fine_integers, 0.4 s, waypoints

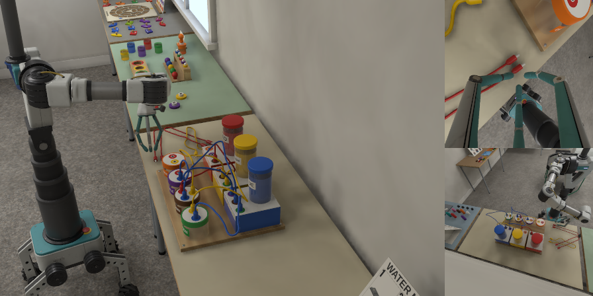R 426 -117 47, -12 -42 -90, -96 -19 22, 28, tips 0 -20 200, 18 10 199, -17 10 199. Base. Camera -43 -1940 1224, 34 77 -54, 91 -42 -3
42603,-11685,4728,21292,-16719,2333,2756,0,-2048,19973,1755,1019,19922,-1712,988,19947,0,0,0

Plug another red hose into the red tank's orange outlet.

43835,-13109,2416,21375,-16629,2341,2792,0,-2069,19978,1788,1012,19962,-1735,1012,19956,11,2,-1
